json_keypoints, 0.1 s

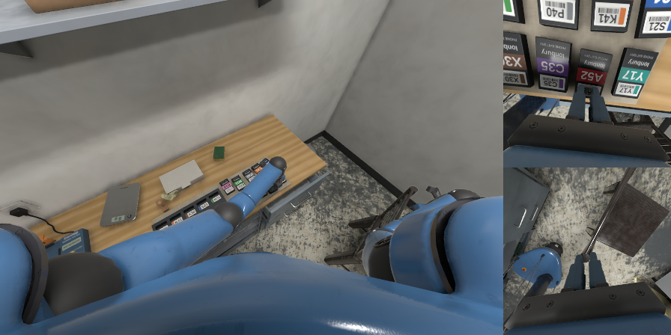R 265 -702 127, 1 0 -100, -21 -98 0, 13. L 491 -140 44, 0 0 -100, 47 -88 0, 13. Base. Camera 100 -4 869, 54 -3 -84, -6 -100 0
{"right": {"points": [264.4, -702.6, 247.4, 268.5, -686.3, 127.5, 261.5, -718.7, 127.4]}, "left": {"points": [490.9, -139.4, 163.7, 498.4, -154.6, 43.8, 482.8, -125.3, 43.7]}, "base": [0.0, 0.0, 0.000]}

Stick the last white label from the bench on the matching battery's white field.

{"right": {"points": [264.2, -702.7, 247.4, 268.4, -686.4, 127.4, 261.4, -718.8, 127.4]}, "left": {"points": [491.0, -139.5, 161.4, 498.5, -154.7, 41.5, 483.0, -125.5, 41.4]}}
